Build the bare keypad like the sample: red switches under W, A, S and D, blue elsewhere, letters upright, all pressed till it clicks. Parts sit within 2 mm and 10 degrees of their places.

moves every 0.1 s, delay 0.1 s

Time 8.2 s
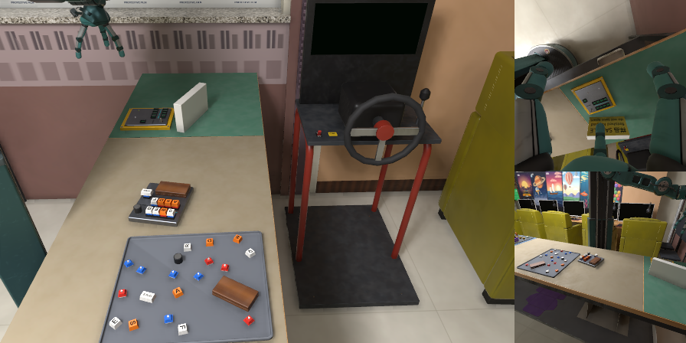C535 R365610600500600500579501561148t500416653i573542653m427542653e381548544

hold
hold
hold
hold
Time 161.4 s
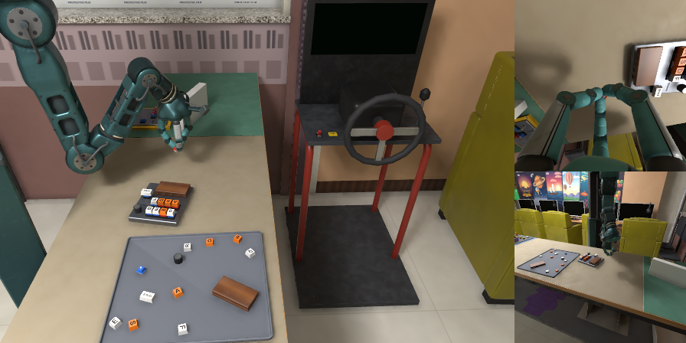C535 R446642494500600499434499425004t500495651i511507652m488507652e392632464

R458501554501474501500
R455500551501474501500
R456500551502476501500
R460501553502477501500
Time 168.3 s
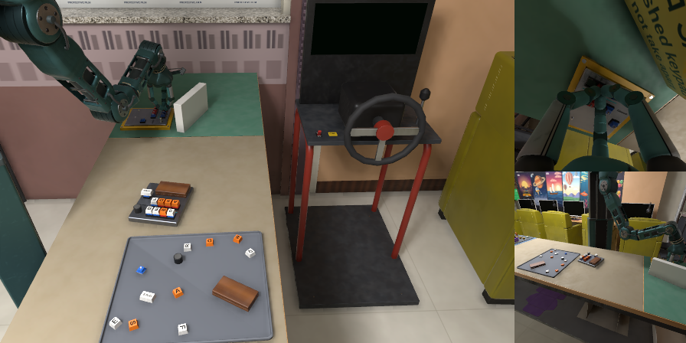C535 R417657584500600501502501400000t500492653i509505653m494504653e399619506

R501492500m505497497
R500489499
Rt500503498m505497497
hold
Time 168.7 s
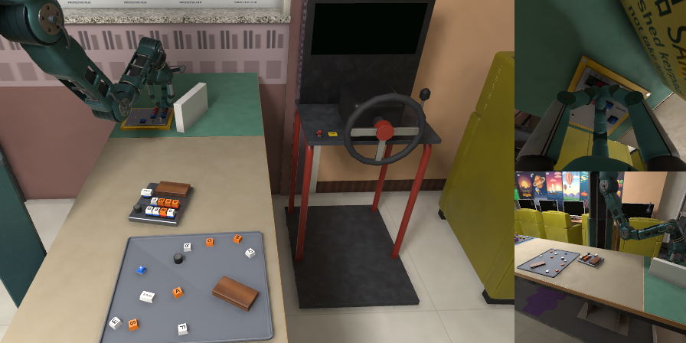C535 R417654584500600500502500400000t500492653i507504653m494504653e399619506

R500500501
R500500501
hold
hold
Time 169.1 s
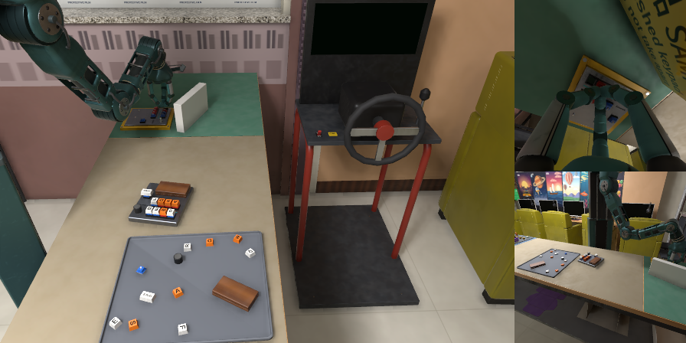C535 R417654584500600500502500400000t500492652i507504653m494504653e399619507

R495494489500499500500t500502499i496498498m503498498
R489489477500498500500t500496500i502501499m497502499
R483488462500498500500t500490500i507504500m491505500
R481491451500497500500t500488500i509505500m489506500
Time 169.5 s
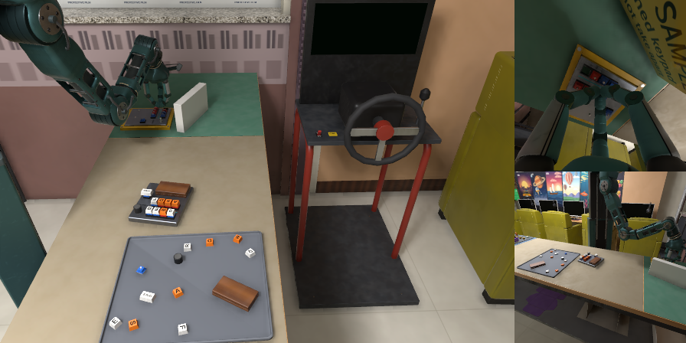C535 R414651578500600501504501400002t500490652i508505652m492504652e398621504

R483496440
R488498435t500496500
R495500433499502501500i502501500m499501500
R502501433499504500500t500501500i501501500
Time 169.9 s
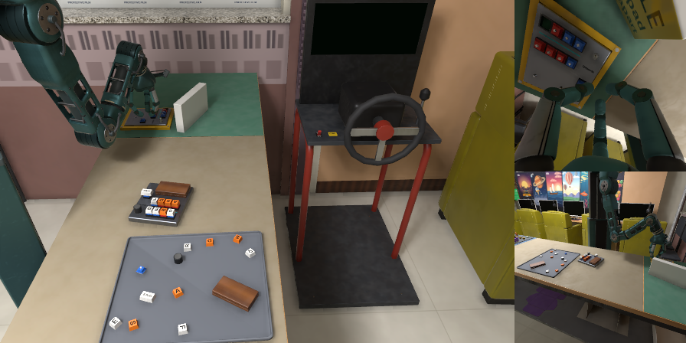C535 R407649554500600502506502400023t500480652i516509652m483510653e393629486

R510501433498507500500
R516501434498510500500
R525501438499515501500
R534501444499520500500
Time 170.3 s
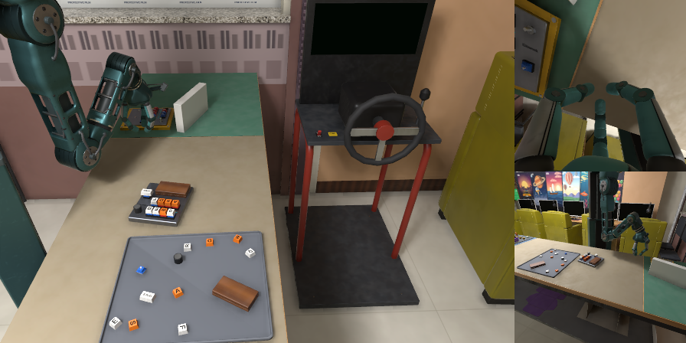C535 R411649530500600501497501400023t500481652i517510652m483510653e387633466

R544500450499523500500
R549501455499525500500
R549501453499527500500
R546501449498528499500
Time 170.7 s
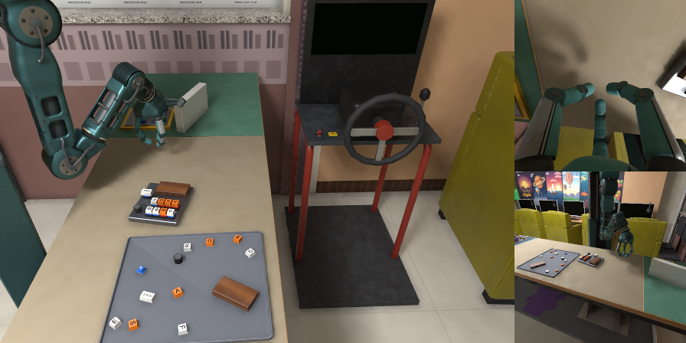C535 R429650507499600502463501407023t500481652i517510652m483510653e381633458

R540500444498528499500
R534500440499529499500
R527501437499530500500
R520501435498530500500
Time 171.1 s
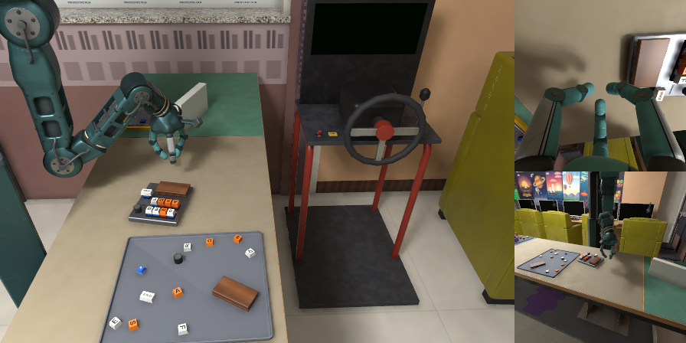C535 R443649484500600502429501429023t500481652i517510652m483510653e380633460

R513501433498530500500
R507500431498531499500
R506500431499530499500
R508500432499528500500
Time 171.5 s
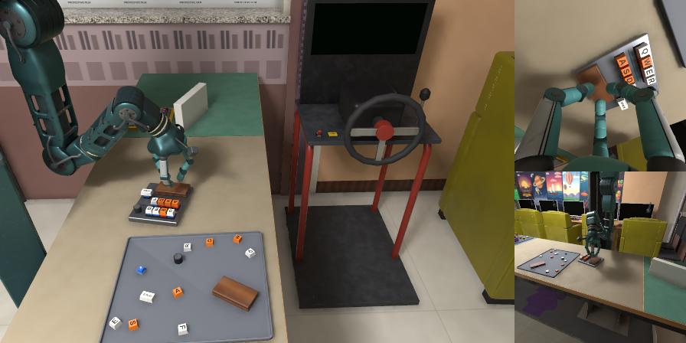C535 R447650457500600501407500464023t500481652i517510652m483510653e380633463

R510501432498526500500
R510501431498524500500
R505500431499523500500
R498500431499522500500
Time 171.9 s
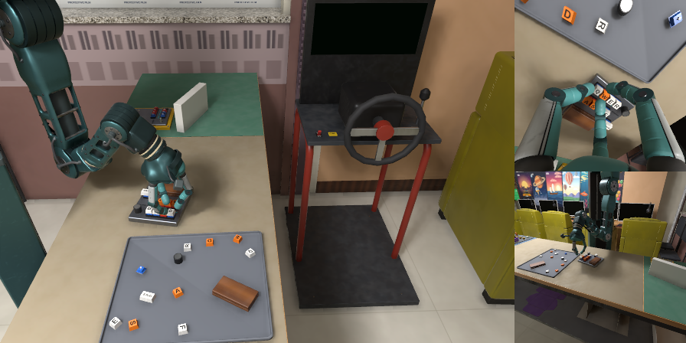C535 R450650430500600501400500499023t500481652i517510652m483510653e388633460

R489503433499521500500
R484505437499519501500
R484508450499516501500
R486509463498512500500
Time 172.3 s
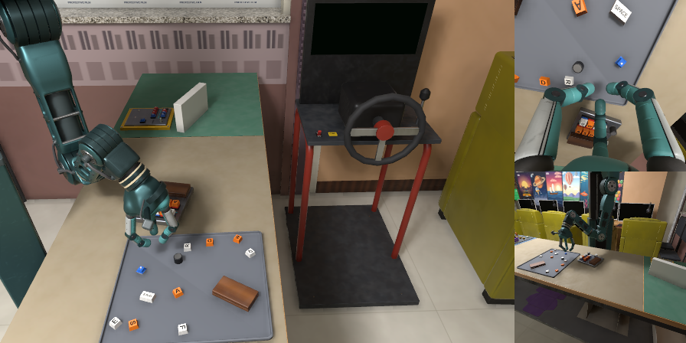C535 R445651404500600502404500527023t500481652i517510652m483510653e394632451

R489512475498508500500
R491513483499506500500
R495512491
R498508496
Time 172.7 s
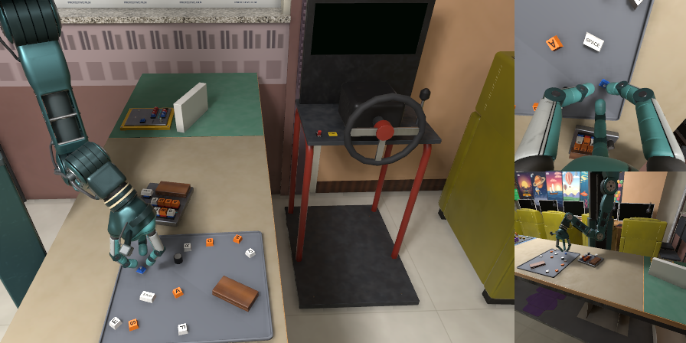C535 R441656395500600501407500537023t500481652i517510652m483510653e394631449

R500505499
R500503500
hold
R500501501
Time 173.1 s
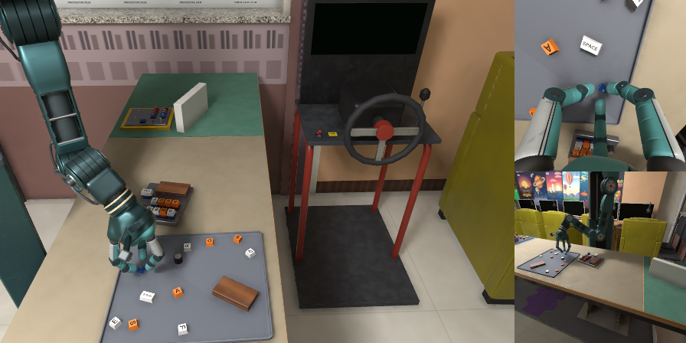C535 R441658394500600500407500537023t500481652i517510652m483510653e393632449

hold
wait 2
R500506501500497500500
R501511501500495500500
R500512501
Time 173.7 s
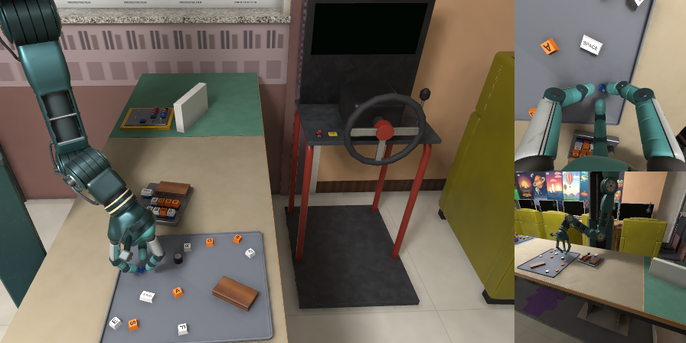C535 R441659395500600500407500536023t500481652i517510652m483510653e393632450

R500509500
R500506500
R501504500
hold
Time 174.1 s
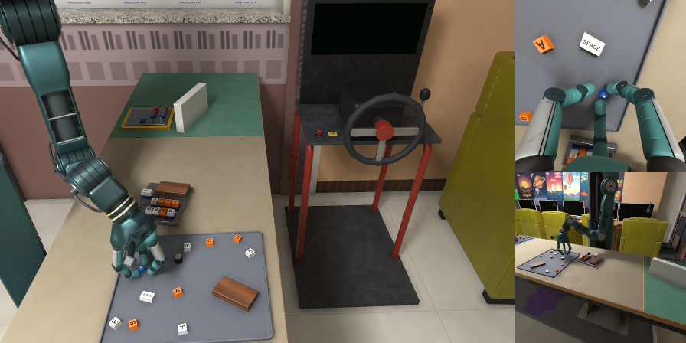C535 R441663395500600500406500533023t500481652i517510652m483510653e392632451

hold
hold
Rt500505500i496498500m504497500
hold
Rt500505500i496498500m505497500
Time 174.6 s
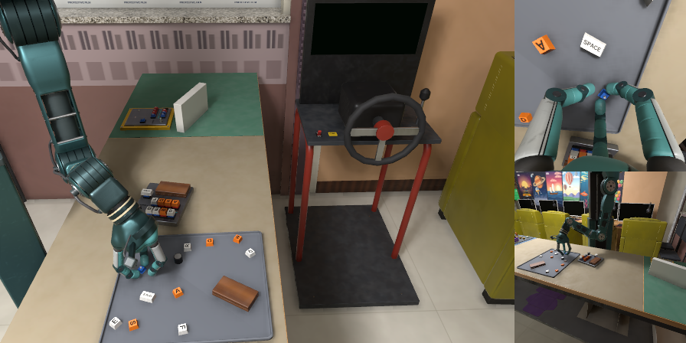C535 R441663395500600500406500533019t500483652i516509652m484509653e392632451

Rt500505500i495497500m505497500
Rt500505500i500500499m500500499
Rt500505500i500500499m500500499
Rt500505500
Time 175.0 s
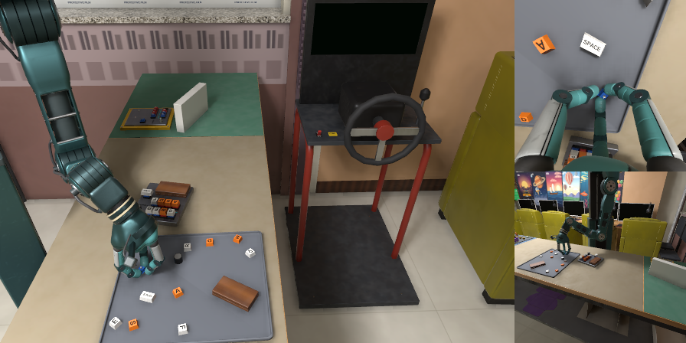C535 R441663395500600500406500533012t500489652i514508653m486508653e392632451

Rt500505500
Rt500500499m502499499
Rt500502498i495497498m506497497
Rt500502498i494497497
hold
